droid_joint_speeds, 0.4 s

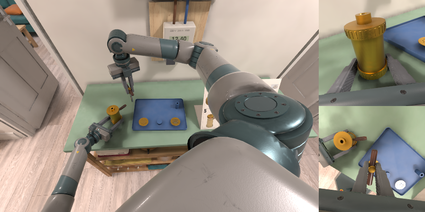R joints 64 48 -62 106 -105 102 65, 587 -299 1085, 0 0 -100, -23 -97 0, 17. L joints 30 1 -49 55 -78 30 -86, 650 -197 857, 33 -89 -31, -94 -34 0, 71. Torso joints 893. Base. Head -44 52. Camera 110 -55 1611, 44 -43 -79, -69 -72 0

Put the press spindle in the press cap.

[0.15, -0.44, -0.21, -0.42, -0.06, -0.10, -0.37, 1.00, 0.00, 0.00, -0.01, 0.01, -0.01, -0.01, 0.01, 0.53, -0.001, 0.000, 0.000, 0.000, 0.00, 0.00]
